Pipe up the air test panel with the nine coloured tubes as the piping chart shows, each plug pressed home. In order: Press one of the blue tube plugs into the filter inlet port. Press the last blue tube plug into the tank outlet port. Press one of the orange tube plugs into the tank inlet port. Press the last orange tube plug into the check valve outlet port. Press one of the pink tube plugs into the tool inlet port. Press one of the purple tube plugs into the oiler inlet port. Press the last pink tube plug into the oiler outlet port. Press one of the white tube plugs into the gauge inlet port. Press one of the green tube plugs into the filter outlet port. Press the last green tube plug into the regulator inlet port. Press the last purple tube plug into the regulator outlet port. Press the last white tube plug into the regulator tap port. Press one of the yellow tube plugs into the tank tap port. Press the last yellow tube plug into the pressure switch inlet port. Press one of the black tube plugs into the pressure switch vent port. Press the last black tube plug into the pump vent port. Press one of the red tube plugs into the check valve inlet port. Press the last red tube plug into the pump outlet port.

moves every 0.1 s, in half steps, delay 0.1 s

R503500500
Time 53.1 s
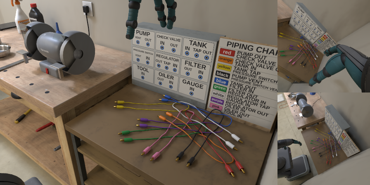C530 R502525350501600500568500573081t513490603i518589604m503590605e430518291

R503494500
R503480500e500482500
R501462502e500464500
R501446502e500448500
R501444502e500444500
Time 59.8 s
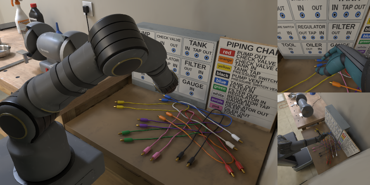C530 R521610444460570559581498559016t513519604i513559605m505537562e489532346

R581556534506456491500
R580560532506452491500
R564550526505458492500
R545536519504470495500
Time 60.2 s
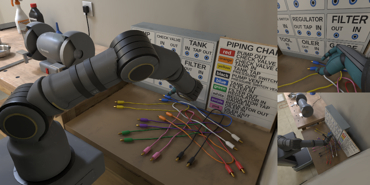C530 R534619449448570549562492578016t513519604i513559605m505537562e496547361

R524518511502484496500
R510508505
hold
hold
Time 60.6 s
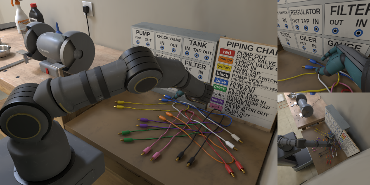C530 R537622450446571545556491582016t513519604i513559605m505537562e497553364

R501498502500500500500
hold
hold
hold
R494504506t500502500i499499500
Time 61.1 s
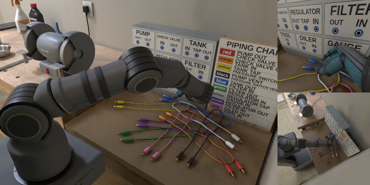C530 R537622450446571545556491582016t513519604i513559605m505537562e497553365

R484512515500498500500t500506499i500496499
R468524528t500502500i500499500
R458532538500496500500t501506499i501496499
R456538539500496500500t501511497i501490498m500500498
